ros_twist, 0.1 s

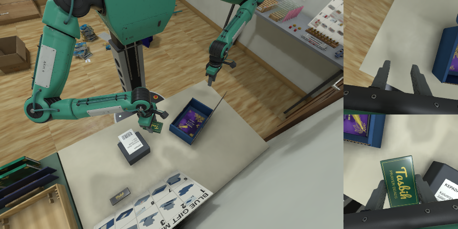R 452 -180 919, 15 13 -98, 63 -78 -1, 53. L 420 266 940, 16 5 -99, 29 -96 0, 40. Base. Camera 749 -364 1613, -36 37 -86, 61 79 9

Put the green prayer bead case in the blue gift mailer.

right_twist: {linear: {x: 0.101, y: 0.210, z: 0.004}, angular: {x: 0.00, y: 0.02, z: -0.43}}
right_gripper: {position: 0.044}
left_twist: {linear: {x: 0.000, y: 0.000, z: 0.000}, angular: {x: 0.00, y: 0.00, z: 0.00}}
left_gripper: {position: 0.040}
cmd_vel: {linear: {x: 0.000, y: 0.000}, angular: {z: 0.00}}
